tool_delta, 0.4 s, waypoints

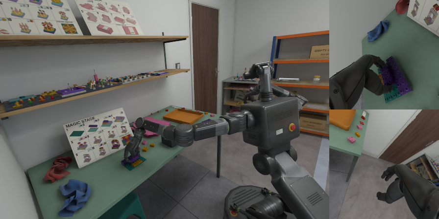R 722 514 1370, 0 100 0, -37 0 93, 44, tips 15 17 125, 24 76 125, 6 76 125, -10 40 66, -21 39 60. L -258 606 842, 1 100 0, 68 -1 74, 57, tips 14 -10 125, 24 -82 125, 6 -83 125, -10 -43 56, -22 -41 51. Base. Camera 648, -3 34 94, 100 9 0

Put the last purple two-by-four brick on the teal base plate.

R500500500500500500499t500500500i500500500m500500500r500500500l500500500 L502499509500500500485t504464492i498519497m500519495r500500500l500500500 B500500500
